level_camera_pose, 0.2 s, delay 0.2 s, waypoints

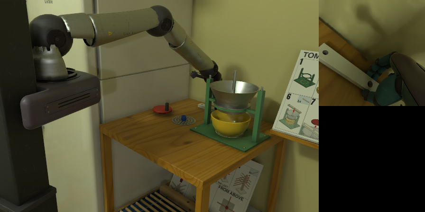R 288 467 1280, 6 100 -6, 72 0 69, 24, tips 15 26 124, 23 65 125, 7 65 125, -9 40 62, -21 39 56. Base. Camera 483, 0 33 94, 100 -1 0
R572617570506600494572500569024t500500500i500500500m500500500r500500500l500500500 B500500500

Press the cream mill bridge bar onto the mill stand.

R572610570506600494572500569009t501512497i499494498m499493498r500500496l500501497
